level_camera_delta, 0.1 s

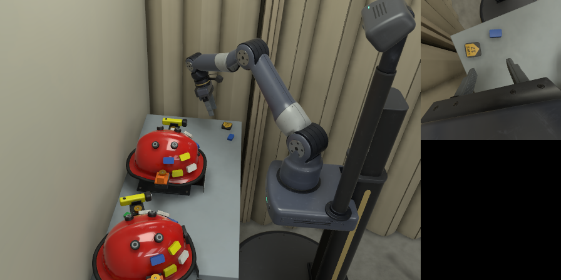R 58 1017 1537, 36 91 -19, -17 -14 -98, 64. Base. Camera 1125, 3 61 79, 100 -5 0

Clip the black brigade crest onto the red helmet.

R529528524507509489500 B500500500
